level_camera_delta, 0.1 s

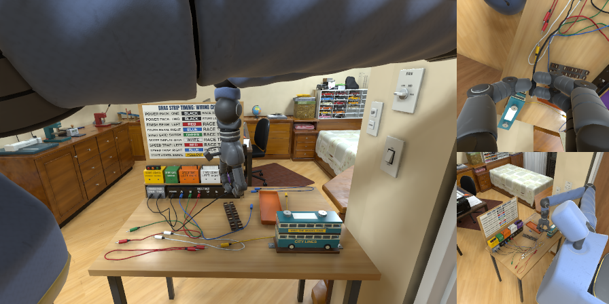R 12 336 607, 6 100 2, -34 0 94, 3, tips 0 -14 159, 15 10 160, -15 13 161. Base. Camera 556, -1 31 95, 100 2 0

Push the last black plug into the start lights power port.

R507461540500487499497t500512492i500491495m500489494 B500500500
